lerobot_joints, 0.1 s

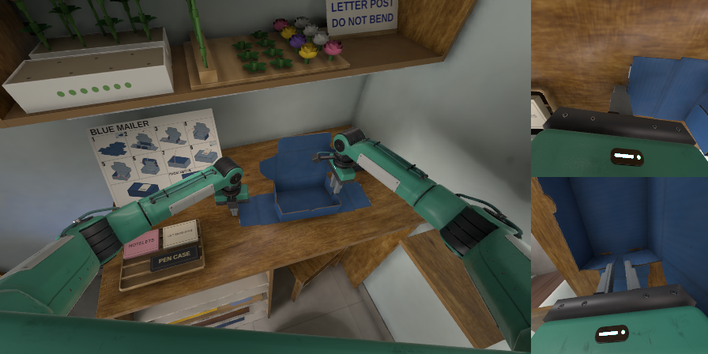R joints 54 26 -62 68 58 -90 -70, 676 -214 73, -5 -1 -100, 97 25 -6, 21. L joints 44 26 -63 81 52 -88 57, 584 148 13, -5 -1 -100, 18 -98 0, 0. Torso joints 857. Base. Camera 127 6 745, 65 4 -76, 7 -100 0
{"right_j1.pos": 54.4, "right_j2.pos": 25.8, "right_j3.pos": -61.9, "right_j4.pos": 67.6, "right_j5.pos": 58.1, "right_j6.pos": -90.0, "right_j7.pos": -69.9, "right_grip.pos": 19, "left_j1.pos": 43.6, "left_j2.pos": 25.6, "left_j3.pos": -62.7, "left_j4.pos": 81.0, "left_j5.pos": 51.9, "left_j6.pos": -88.2, "left_j7.pos": 56.6, "left_grip.pos": 0, "t1.pos": 857.1, "forward.pos": 0.0, "left.pos": 0.0, "turn_left.pos": 0.0}

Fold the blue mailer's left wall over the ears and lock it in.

{"right_j1.pos": 53.9, "right_j2.pos": 25.2, "right_j3.pos": -62.2, "right_j4.pos": 66.1, "right_j5.pos": 57.9, "right_j6.pos": -88.9, "right_j7.pos": -70.6, "right_grip.pos": 21, "left_j1.pos": 43.8, "left_j2.pos": 24.5, "left_j3.pos": -62.9, "left_j4.pos": 80.2, "left_j5.pos": 51.3, "left_j6.pos": -87.8, "left_j7.pos": 56.8, "left_grip.pos": 0, "t1.pos": 856.1, "forward.pos": 0.0, "left.pos": -0.1, "turn_left.pos": 0.0}
